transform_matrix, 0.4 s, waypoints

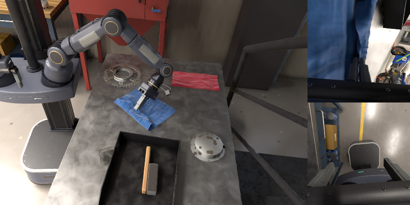R 373 59 245, 0 0 -100, 0 -100 0, 110. L 292 572 30, 52 -58 -63, 43 -47 77, 2. Camera 1137 570 903, -71 7 -70, 5 100 4
right matrix: 1.000 0.001 -0.002 0.373 0.001 -1.000 -0.002 0.059 -0.002 0.002 -1.000 0.245; gripper: 0.110
left matrix: 0.743 0.426 0.517 0.292 0.670 -0.470 -0.575 0.572 -0.002 0.773 -0.634 0.030; gripper: 0.002

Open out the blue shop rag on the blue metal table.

left matrix: 0.743 0.425 0.517 0.292 0.669 -0.473 -0.573 0.572 0.002 0.772 -0.636 0.030; gripper: 0.022
